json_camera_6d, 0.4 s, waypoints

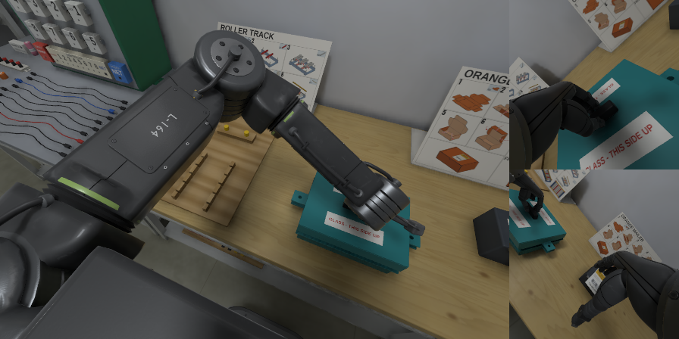R 506 177 295, 0 61 79, 14 -78 61, 81, tips 13 -10 103, 18 89 104, 3 90 105, -11 90 102, -24 88 86. L 250 89 540, 5 60 80, -42 74 -53, 9, tips 13 -28 104, 20 -49 105, 5 -49 105, -9 -36 47, -18 -35 43. Base. Head 23 52. Camera 586, 0 -61 -79
{"right": {"position": [0.506, 0.177, 0.295], "rotation": [-0.990, -0.110, 0.089, 0.141, -0.783, 0.606], "gripper": 0.081, "thumb": [0.013, -0.010, 0.103], "index": [0.018, 0.089, 0.104], "middle": [0.003, 0.090, 0.105], "ring": [-0.011, 0.090, 0.102], "little": [-0.024, 0.088, 0.086]}, "left": {"position": [0.250, 0.089, 0.540], "rotation": [0.905, 0.308, -0.292, -0.421, 0.736, -0.530], "gripper": 0.009, "thumb": [0.013, -0.028, 0.104], "index": [0.020, -0.049, 0.105], "middle": [0.005, -0.049, 0.105], "ring": [-0.009, -0.036, 0.047], "little": [-0.018, -0.035, 0.043]}, "base": [0.000, 0.000, 0.000], "head": [0.399, 0.909]}

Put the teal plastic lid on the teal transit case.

{"right": {"position": [0.506, 0.177, 0.295], "rotation": [-0.990, -0.109, 0.089, 0.141, -0.783, 0.606], "gripper": 0.081, "thumb": [0.013, -0.010, 0.103], "index": [0.018, 0.089, 0.104], "middle": [0.003, 0.090, 0.105], "ring": [-0.011, 0.090, 0.102], "little": [-0.024, 0.088, 0.086]}, "left": {"position": [0.249, 0.095, 0.547], "rotation": [0.905, 0.308, -0.292, -0.422, 0.736, -0.530], "gripper": 0.000, "thumb": [0.021, -0.075, 0.067], "index": [0.014, -0.020, 0.087], "middle": [0.003, -0.022, 0.085], "ring": [-0.009, -0.036, 0.047], "little": [-0.018, -0.035, 0.043]}, "base": [0.000, 0.000, 0.000], "head": [0.399, 0.909]}
